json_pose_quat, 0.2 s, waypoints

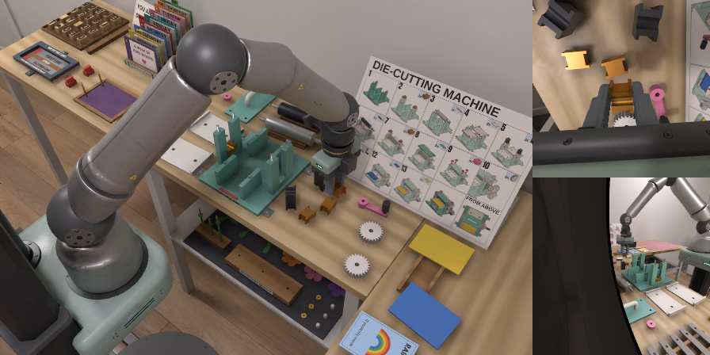R 509 -234 86, 0 -1 -100, 99 -12 0, 25. Camera -168 -634 981, 50 45 -74, 63 -78 -5
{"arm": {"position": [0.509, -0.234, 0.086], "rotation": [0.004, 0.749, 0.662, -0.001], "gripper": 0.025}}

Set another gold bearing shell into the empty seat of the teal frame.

{"arm": {"position": [0.505, -0.207, 0.111], "rotation": [0.001, 0.844, 0.537, -0.002], "gripper": 0.016}}
